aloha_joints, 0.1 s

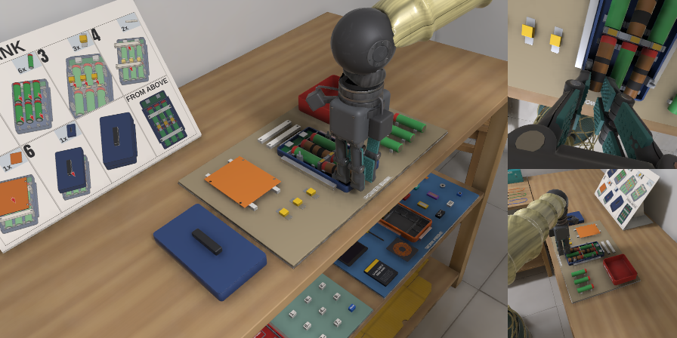R joints 117 9 72 104 -66 -73 67, 595 191 45, 0 -1 -100, 35 -94 1, 17. Torso joints 438. Camera 103 533 556, 73 -24 -64, -39 -92 -9
[2.037, 0.154, 1.262, 1.815, -1.159, -1.266, 1.169, 0.15, 0.438]

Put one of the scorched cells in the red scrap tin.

[2.043, 0.155, 1.264, 1.813, -1.151, -1.270, 1.166, 0.08, 0.438]
